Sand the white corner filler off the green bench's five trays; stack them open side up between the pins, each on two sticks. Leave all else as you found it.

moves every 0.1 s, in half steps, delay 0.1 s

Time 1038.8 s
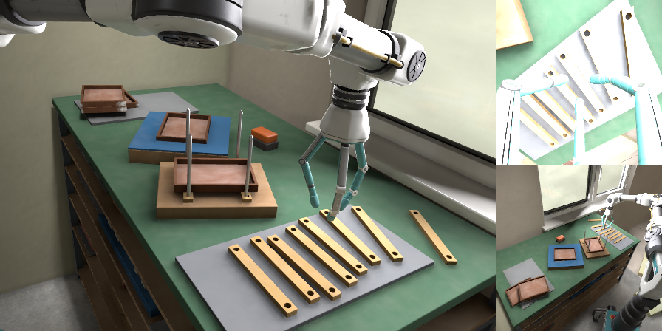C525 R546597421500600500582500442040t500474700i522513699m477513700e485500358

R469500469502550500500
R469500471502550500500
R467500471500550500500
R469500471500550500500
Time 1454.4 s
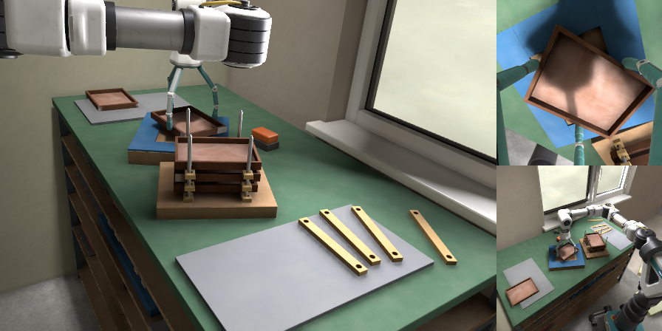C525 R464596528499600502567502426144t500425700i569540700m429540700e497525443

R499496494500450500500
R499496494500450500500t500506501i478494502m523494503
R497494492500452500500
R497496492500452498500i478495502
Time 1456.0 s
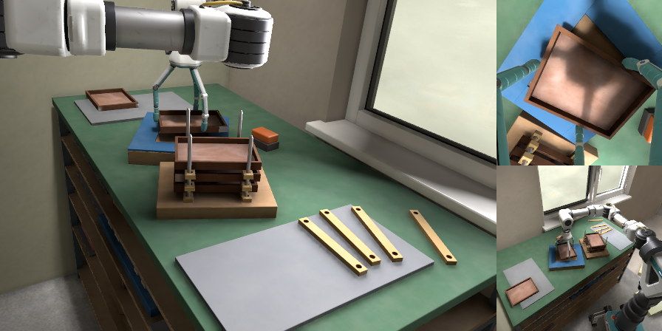C525 R464596525499600500596501529145t500426701i569541700m430541700e498524442

R497496492500452500500
R497496492500452500500
R497496492500452500500
R497496492502450500500i477495503
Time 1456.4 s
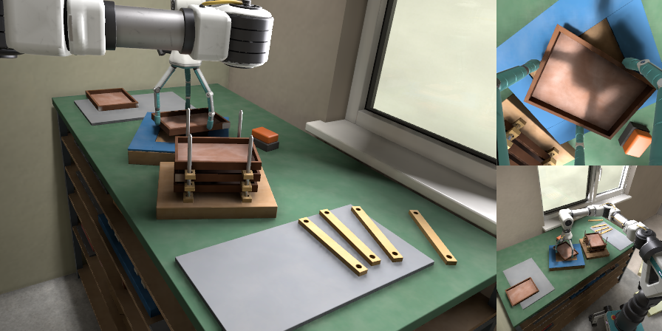C525 R464596524499600499584501555145t500426701i569541700m430542700e498524441

R497496494502450500500
R497496494502450500500m524494503
R497496494500452498500
R499496492500452498500
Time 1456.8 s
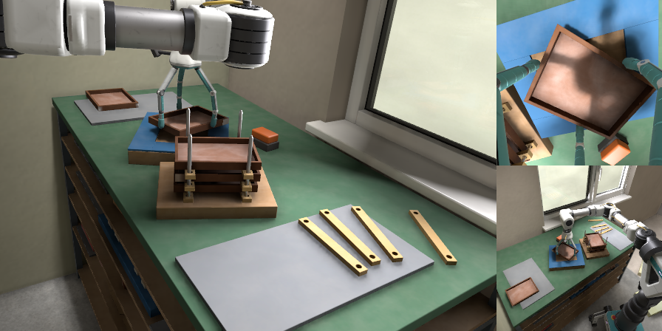C525 R464596523499600500565501576145t500426701i569541700m430542700e498524441

R499496492500450498500
R499496492500450500500
R497496492500450500500
R497496492500452500500
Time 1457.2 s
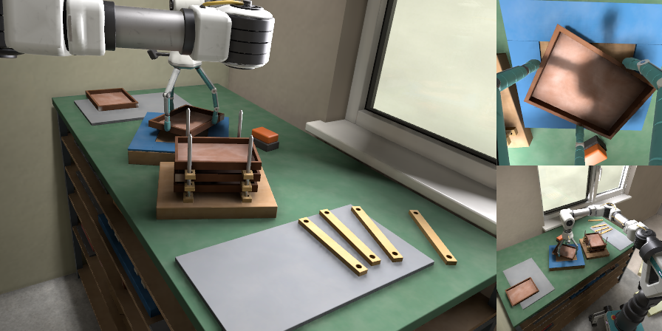C525 R464596522500600499540501591145t500426701i569541700m430542700e499524440

R497496492502452500500
R497496492502454500500
R497496494502456500500
R497496494500464500500
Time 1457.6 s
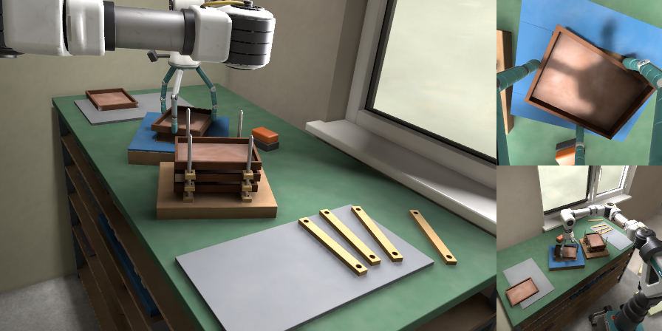C525 R464596521500600500514500599145t500426701i569541700m430542700e499524439

R498496496500474500500
hold
R498496498500492498500
hold
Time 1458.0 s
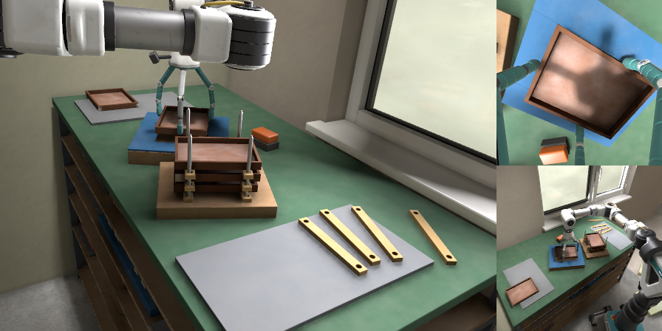C525 R464596521500600500497500600145t500426701i569541700m430542700e499524439

hold
hold
R498506502506502497500
R497516506509502493500
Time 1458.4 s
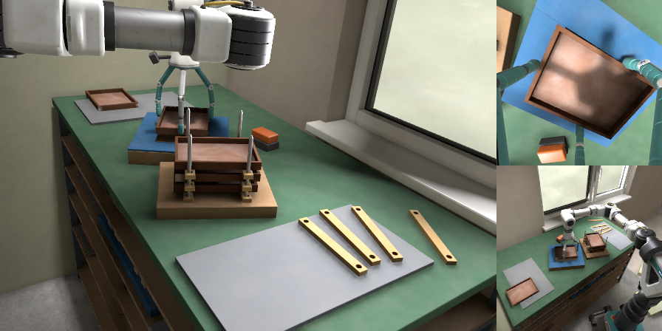C525 R464596521500600500495500600145t500426701i569541700m430542700e499524439

R497526506
R496526504506500495500
R496520500
R496512496
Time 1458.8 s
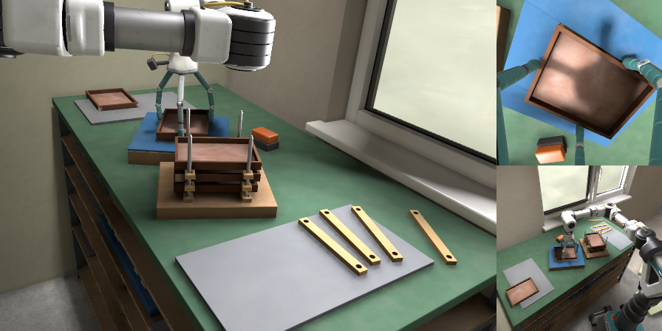C525 R464599522503600503496497600145t500426701i569541700m430542700e499525439

R493504493t500503501
R491500491
R491498491
R493498493t500503500
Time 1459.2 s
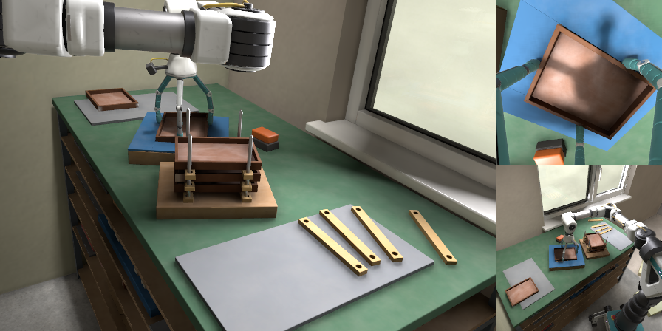C525 R464602522504600504496496600145t500426701i569541700m430542700e499525438

R495498494500500502500i476493502
R497498494
R500500496500500502500
R500500496500500502500i478493503
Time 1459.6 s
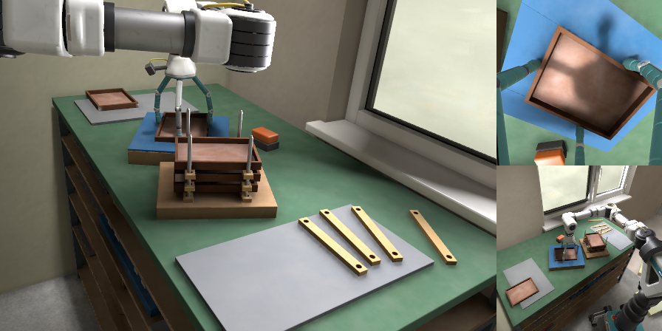C525 R463602521503600504496496600145t500427701i568542700m429542700e499525438

R500500496500500504500
R502500496
R502500498i476493503
R502500498500500502500
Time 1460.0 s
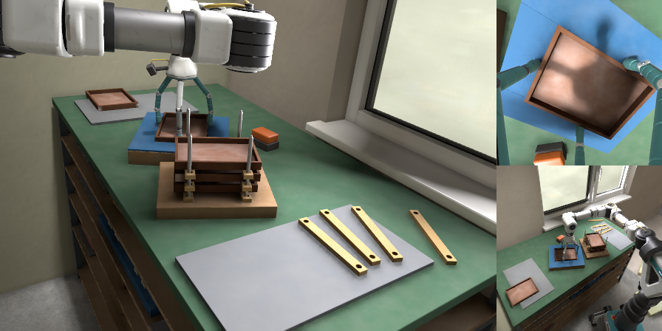C525 R463602521501600504496496600145t500427701i569542700m429542700e499525437

Ri477493503
hold
Rm525493503
hold
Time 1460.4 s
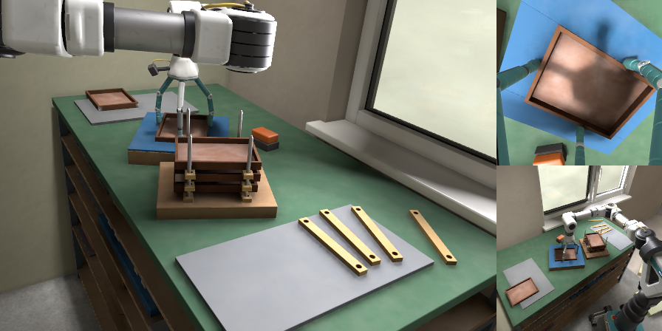C525 R464602521500600504496496600145t500427701i569542700m430542700e499525437

Rm524493503
hold
R498498496t500501500i488497502m512497502
Rt500499500i501500500m501500500
Rm499500500
Rt500498500i501501500m499501500
Rt500497500i501501500m498501500
Rt500496500i502501500m498501500
Rt500486499i507503500m493503500
R498498498500500500500t500483499
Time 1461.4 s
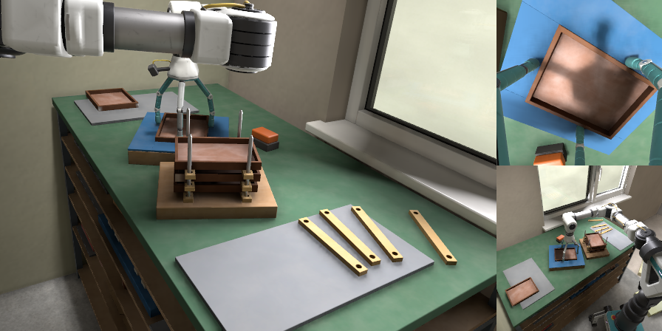C525 R464603521500600504496496600154t500422701i573544700m426544699e499525437

Rt500484498i504501500m497501500
Ri500499500m500499500
Rt500501500
Rt500505501i500499500
hold
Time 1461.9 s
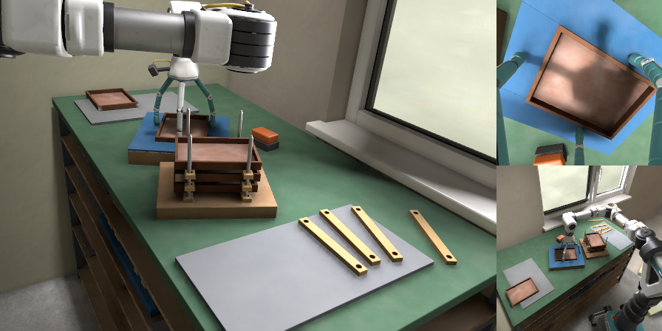C525 R464603521500600504496496600172t500404699i578546700m421546700e499525437

Rt500502500
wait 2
R498476498t500503500i498499500m502499500
R502456500500502500500t500508500i493496500m507496500
R525442506500512500500t500512500i490495500m510494500
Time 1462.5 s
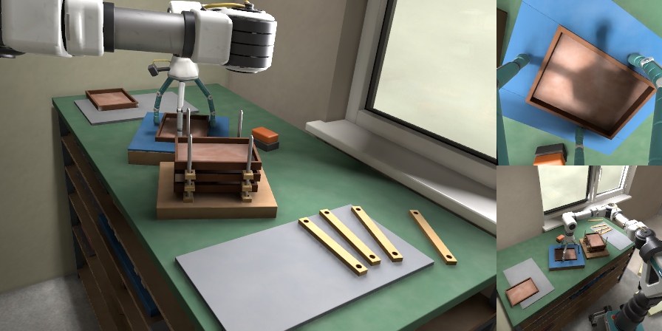C525 R464602521500600504496496600168t500410700i578545700m422545700e499525437

R554442515500522500500t500512500i491495500m510494500
R584458523498536500500t500512500i491495500m510494500e502486498
R605476529498544500500t500512500i491494500m510494500
R615490532498548500500t500512500i491494500m510494500
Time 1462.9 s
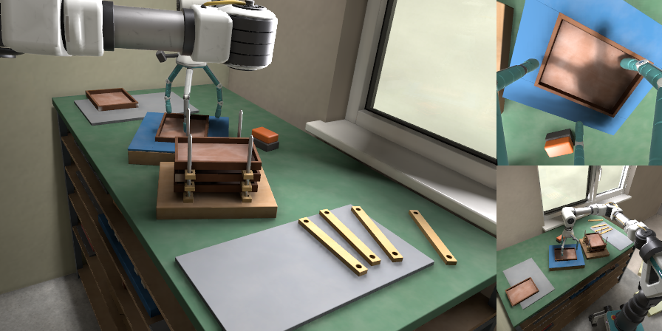C525 R471594523500600504506496600138t500426700i566538700m435538700e500523436

R619496531498550500500t500512500i491495500m510494500
R621498531498550500500t500512500i490495500m510494500
R621500531498550500500t500505500i490495500m510494500
R621502531498550498500t500505500i492495500m504498500
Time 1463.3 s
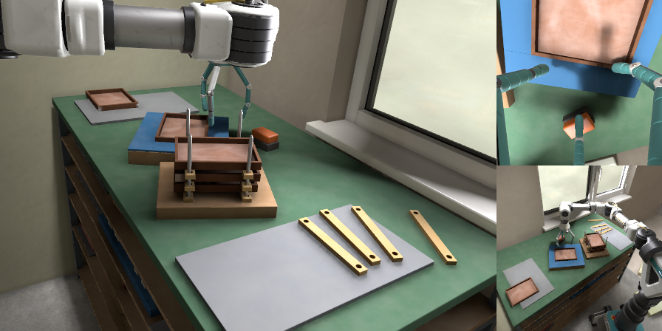C525 R491593529500600502534498594107t500442700i554531700m448530700e499523438

R617506532500550498500i496498500m503498500
R613508528500550498500i498499500m503498500
R605512527500546500500t500507499i492495499m510494499
R584512521500538500500t500503500i497498500m503498500
